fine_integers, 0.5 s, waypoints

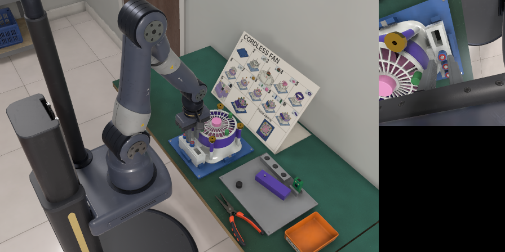R 316 26 103, 0 0 -100, -100 1 0, 22. Base. Camera -215 -755 1128, 38 58 -72, 84 -55 1
31610,2610,10257,-22042,22318,-7,2167,0,0,0

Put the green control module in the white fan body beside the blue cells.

35195,-3031,15635,-22109,22282,32,2467,9,-13,0
